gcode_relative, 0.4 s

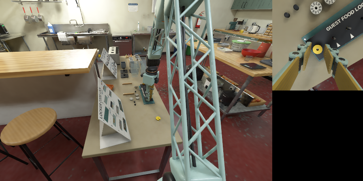R 645 -320 59, 1 0 -100, 42 -91 1, 37. Base. Head -31 36. Camera 55 165 680, 69 -41 -59, -51 -86 0

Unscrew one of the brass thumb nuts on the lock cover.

G91 G1 X0.3 Y0.6 Z-0.2 A0.0 B0.0 C-34.5 S37.2
